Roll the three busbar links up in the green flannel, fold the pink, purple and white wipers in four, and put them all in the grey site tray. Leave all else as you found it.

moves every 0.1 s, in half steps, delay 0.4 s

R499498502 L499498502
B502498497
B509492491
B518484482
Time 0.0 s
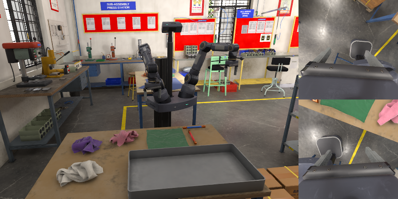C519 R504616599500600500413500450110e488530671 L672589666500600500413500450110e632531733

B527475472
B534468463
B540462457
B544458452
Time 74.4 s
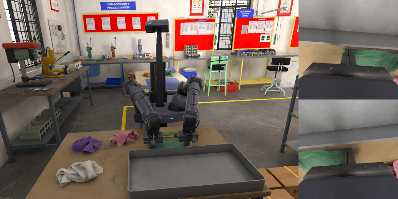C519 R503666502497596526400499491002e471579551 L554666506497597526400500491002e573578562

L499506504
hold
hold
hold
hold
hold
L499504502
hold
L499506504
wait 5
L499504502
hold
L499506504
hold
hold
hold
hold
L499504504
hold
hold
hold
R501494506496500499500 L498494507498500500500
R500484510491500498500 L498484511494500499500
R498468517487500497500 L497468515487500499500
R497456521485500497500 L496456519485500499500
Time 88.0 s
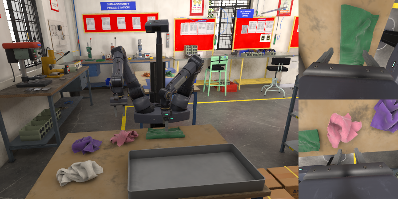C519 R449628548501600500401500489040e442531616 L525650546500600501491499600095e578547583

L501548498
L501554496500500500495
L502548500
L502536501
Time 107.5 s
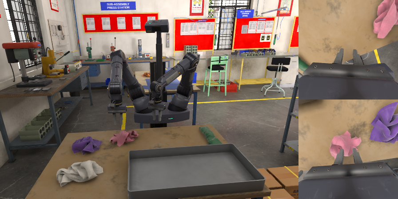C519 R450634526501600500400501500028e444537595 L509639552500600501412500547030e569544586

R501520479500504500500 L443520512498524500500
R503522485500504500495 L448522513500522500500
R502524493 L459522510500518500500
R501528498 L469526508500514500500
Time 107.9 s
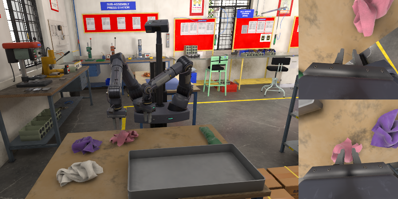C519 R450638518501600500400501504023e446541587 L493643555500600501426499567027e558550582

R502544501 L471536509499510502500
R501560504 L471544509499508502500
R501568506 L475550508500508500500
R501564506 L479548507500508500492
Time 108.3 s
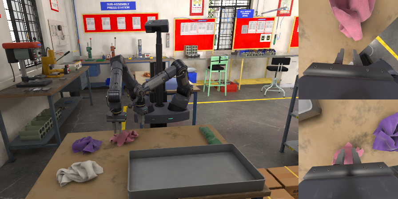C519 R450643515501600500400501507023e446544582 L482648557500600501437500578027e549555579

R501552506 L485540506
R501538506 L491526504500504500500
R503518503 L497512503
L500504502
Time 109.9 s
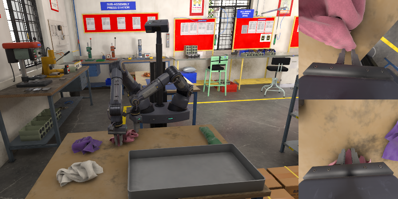C519 R450664516501600500400501507018e446552573 L474663559500600501446500584019e539565576

L502506501
hold
hold
hold
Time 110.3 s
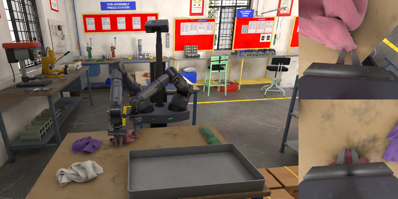C519 R449666516501600500400501507018e446553573 L474666558500600501446500584019e538566575

hold
L500502502
R500504502 L500504502
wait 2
R500502502500500500492 L502504501500500500491
L502504501500500500491
L502504501500500500491
hold
R500504502
L501504504500500502503
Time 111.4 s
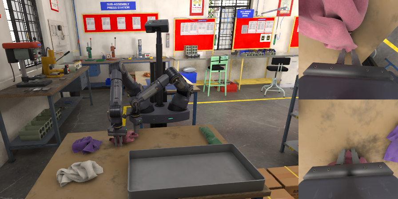C519 R449667516501600500400501507018e446553572 L474666558500600500446500584019e538566575

R501502504500500500497 L501502504500500502497
L501504504
R501502504498500500504
hold
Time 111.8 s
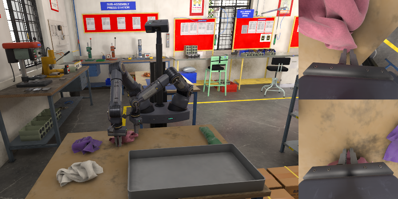C519 R449667516501600500400501507010e446553572 L474666558500600500446500584010e538566575

R501504504500500500495 L501504504502500500495
hold
hold
hold
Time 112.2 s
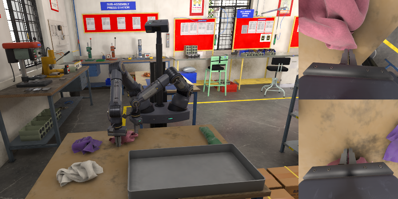C519 R449666516501600499400501506004e445553572 L474666557499600500445500584004e538566575

hold
hold
hold
hold
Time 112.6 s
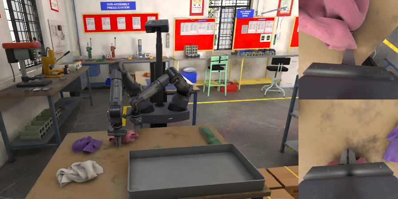C519 R449667516501600500400501506000e445553572 L474666558499600500445499584000e538566575

R502502501
hold
R503504503
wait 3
R502496501 L503496503
R502488500 L503488503
R503476497 L503476503
R503466495 L505466503
R503468495 L505468503
R501476498 L505478503
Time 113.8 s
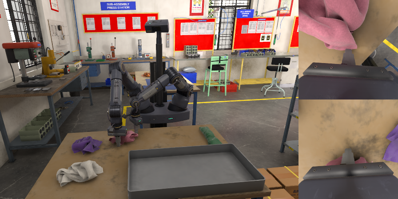C519 R449666516501600500400501506000e446553573 L474666558499600501445499584000e538566575

R502486500 L502488501
hold
hold
hold
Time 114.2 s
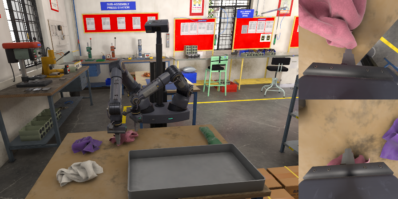C519 R449661515501600500400501507000e446551575 L474661558499600501445499584000e540563576

R499504504 L501506504
R495510505 L501514504
R493518506 L501524506
R494522508 L501528506
R496526509 L501526506
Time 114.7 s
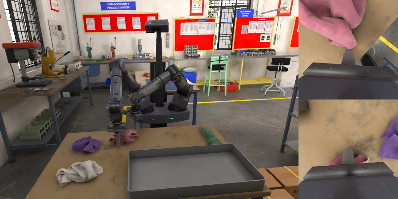C519 R449659515501600500400501506000e446550575 L474659558500600501445499584000e540563577

R498524509 L501520504
R501516506
hold
L503500503
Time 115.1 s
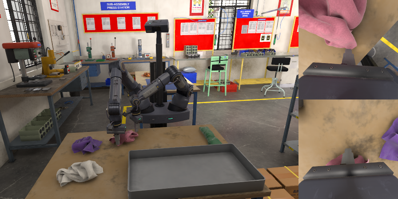C519 R448663516501600500400501506000e445551574 L474664558500600501445499584000e539564576

hold
hold
hold
L500502502
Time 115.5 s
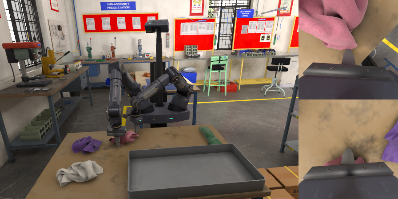C519 R448666517501600500400501507000e445553573 L474666559499600501445499584000e538565576

hold
L502500501
R502500500 L505500503
R502500493 L510502506
R503500485 L516502506
R503500479 L523500509
R503500477 L529500509
R504500474 L531502509
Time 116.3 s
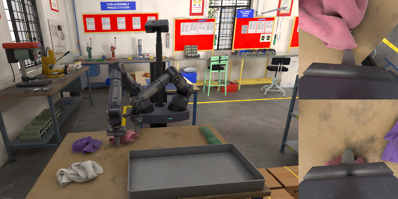C519 R448666516501600500400501507000e445553573 L474666559499600501445499584000e539565576

R504500472 L529502509
R502500475 L525502510
R502500481 L521502509500500498500
R501500487 L516500506
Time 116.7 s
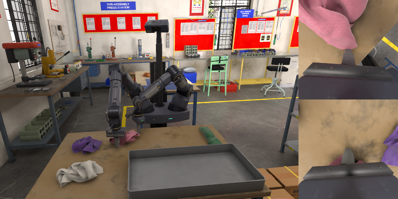C519 R448666512501600500400501507000e445555571 L479666560499600501445499584000e541563576

hold
hold
hold
R502492501 L502490501
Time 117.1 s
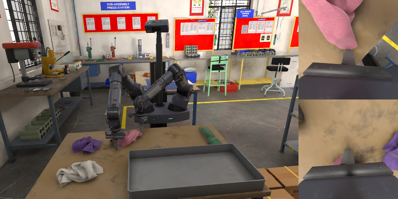C519 R448666508501600500400501507000e446557568 L483666562499600500446499584000e544561576

R502484501 L502476501
R504476501 L500460502
R504474501 L500452502500500500510
R502480501500498500500 L504450501500500502507
R500490502500496500510 L510454500499500502510
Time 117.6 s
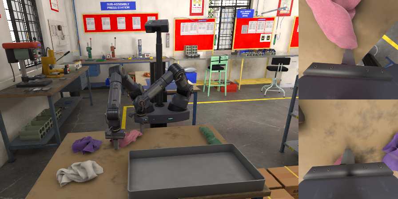C519 R448666507501600500400501507000e446558568 L484666562500600500446500584000e545560577

R503496503500490500508 L522454499499500506500
R503498505500484500510 L534454498498500511516
R506498507500476502500 L550452494497500515500
R506500507499470502508 L558452494498500517517
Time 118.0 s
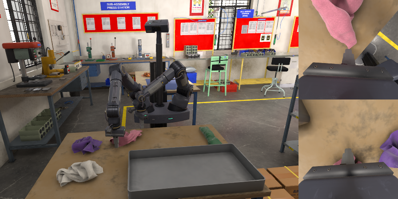C519 R448662507501600500400501506000e446556569 L484658562500600501445500584000e548556579

R508500506498464500500 L566452492499500521500
R506500507500462500504 L572452491497500523505
R506498507500460500500 L576454490497500523500
R506498509500462500504 L576456492497500521506
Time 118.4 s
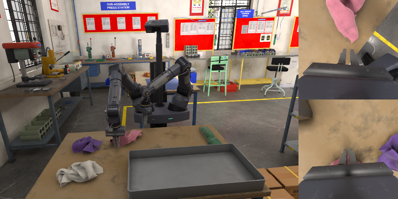C519 R448662507501600500400501498006e446556570 L489649561494600500446497584012e559549582

R506500507500464500500 L572460491499500521500
R506500507500464500504 L570462491499498521506
R506500507500468500500 L562468491498498519500
R504498507498474500503 L550474494497500515506e562504534
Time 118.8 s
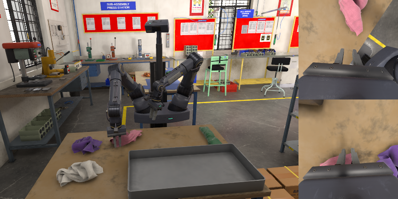C519 R450662508500600500405500469017e444555570 L504638559477597498447490584027e580543588

R503498505500482500500 L536482497498500511500
R503500503500488500500 L524490498500500508500
R502500501500494500500 L513494501
L504498501
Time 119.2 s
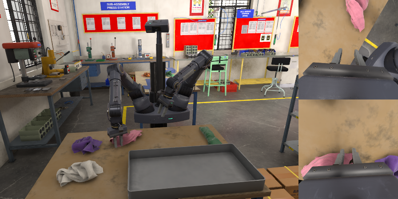C519 R451662509500600500416500446025e442556571 L518631556463593496448483584039e598541598

R500498502
hold
hold
R500492508500506500500
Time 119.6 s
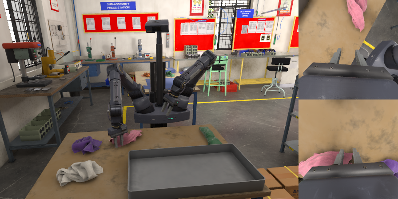C519 R451662510500600500421500438028e442556572 L524628556458591496449480584045e605542602

R499486515500514500500
R496478519500520500500
R497476521500524500500
R498484519500518500500
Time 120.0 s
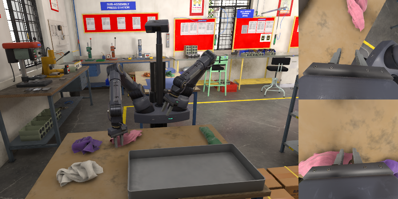C519 R451662510500600500421500439028e442556572 L524628556458591496449480584045e605542602

R499496515500510500500
R498510509
R499520506
R499530504
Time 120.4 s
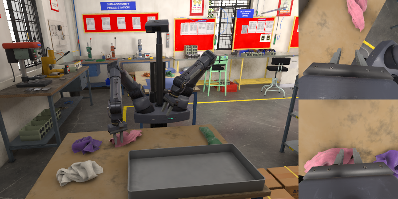C519 R450658513500600500413500450028e442552575 L524628556458591496449480584045e605542602

R499530504
R499526504
R501518504
R500508502
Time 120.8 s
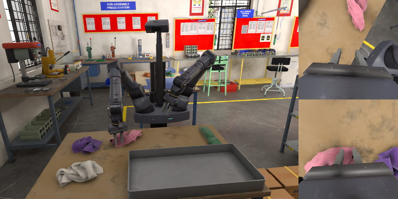C519 R450661515500600500412500453028e442552575 L524628556458591496449480584045e605542602

hold
hold
hold
hold
